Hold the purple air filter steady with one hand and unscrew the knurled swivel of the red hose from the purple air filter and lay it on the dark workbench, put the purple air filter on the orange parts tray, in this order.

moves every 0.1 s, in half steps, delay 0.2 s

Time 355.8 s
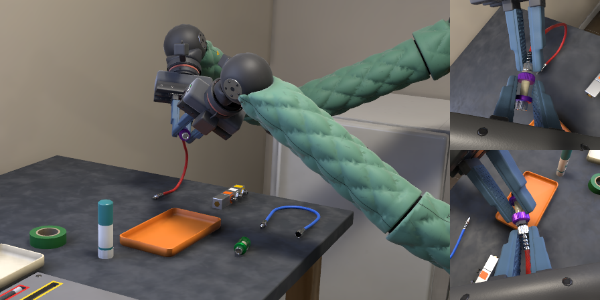C516 R480591597490567426405471486012e543609735 L481589591449561561581557511020e612618520

R498492501485500592500e547570530
R498490501486500593500e550568530
R500490500486500593500
R501490502486498593500
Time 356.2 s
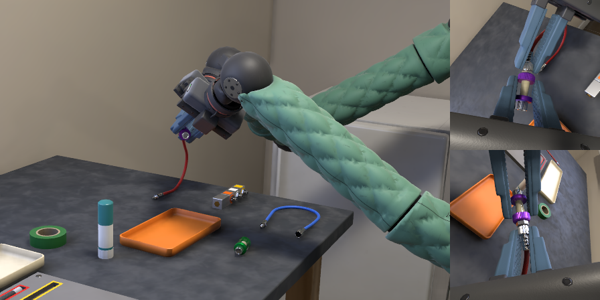C516 R479589597451538421446416493012e553623743 L481589591449561561582557511020e612618520

R504490500487498588500e568582492
R505492502489500574500e569584468
R506494499491500552500e555566462
R504498500495500525500
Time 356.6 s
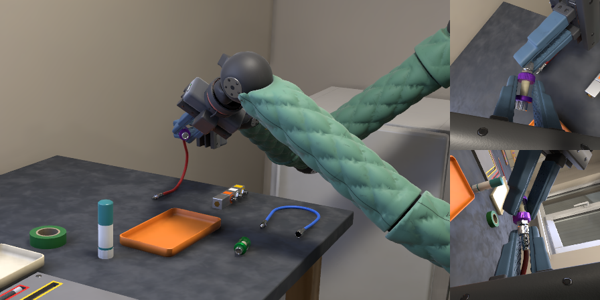C516 R479588597441495420506400502012e567640743 L481589591449561560582557511020e612618520

hold
hold
R502496504500500500500
hold
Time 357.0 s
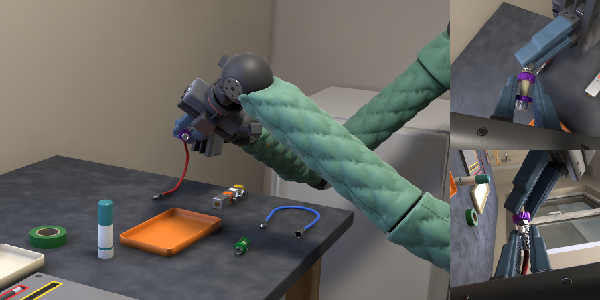C516 R479588597441487420518402503012e571645740 L481589591449561561581557511020e612618520

hold
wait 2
R503498501499500498510
R503498501499500498508
hold
